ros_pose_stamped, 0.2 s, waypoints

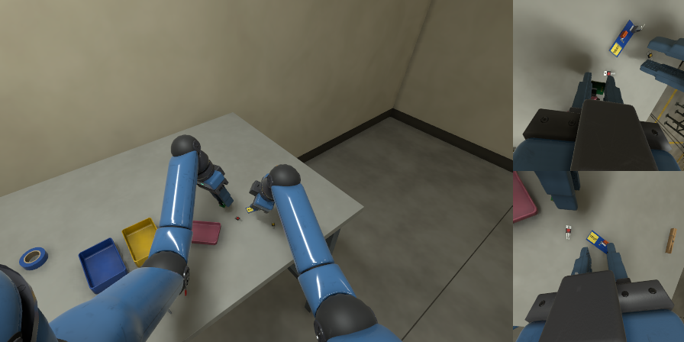R 664 207 72, 35 41 -84, 93 -5 36, 29. L 644 307 65, 15 -36 -92, -37 -88 29, 24. Camera 110 26 711, 71 24 -66, 31 -95 0
right_pose: {position: {x: 0.6645, y: 0.2075, z: 0.0718}, orientation: {x: -0.668, y: -0.689, z: -0.281, w: 0.017}}
right_gripper: {position: 0.0290}
left_pose: {position: {x: 0.6439, y: 0.3073, z: 0.0649}, orientation: {x: 0.964, y: -0.173, z: 0.110, w: 0.169}}
left_gripper: {position: 0.0239}

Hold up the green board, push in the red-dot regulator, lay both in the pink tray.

right_pose: {position: {x: 0.6455, y: 0.2374, z: 0.0656}, orientation: {x: -0.740, y: -0.619, z: -0.246, w: 0.094}}
left_pose: {position: {x: 0.6396, y: 0.3114, z: 0.0669}, orientation: {x: 0.967, y: -0.044, z: 0.106, w: 0.229}}
left_gripper: {position: 0.0000}
